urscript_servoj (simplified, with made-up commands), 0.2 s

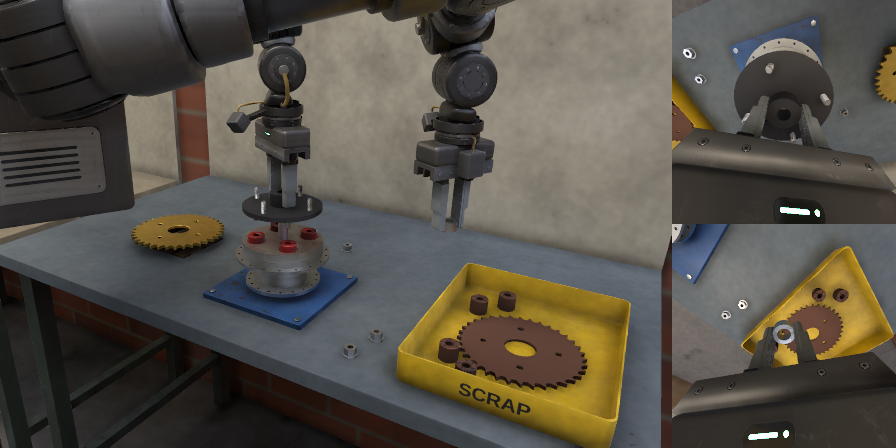R joints 108 26 -117 92 -71 15 67, 568 -237 183, 0 0 -100, 100 -4 0, 26. L joints 109 -3 -108 111 -65 12 22, 406 -8 179, 0 0 -100, 3 100 0, 42. Torso joints 751. Base. Camera 0 -787 471, 52 78 -36, 84 -54 3
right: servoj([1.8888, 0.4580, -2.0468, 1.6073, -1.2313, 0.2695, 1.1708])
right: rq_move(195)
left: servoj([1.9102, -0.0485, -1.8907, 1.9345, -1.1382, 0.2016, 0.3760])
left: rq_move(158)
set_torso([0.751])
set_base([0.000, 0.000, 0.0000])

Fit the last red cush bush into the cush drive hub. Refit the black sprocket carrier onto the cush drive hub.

right: servoj([1.8893, 0.4586, -2.0464, 1.6093, -1.2313, 0.2688, 1.1720])
right: rq_move(255)
left: servoj([1.9014, -0.0508, -1.8965, 1.9322, -1.1364, 0.1910, 0.3743])
left: rq_move(180)
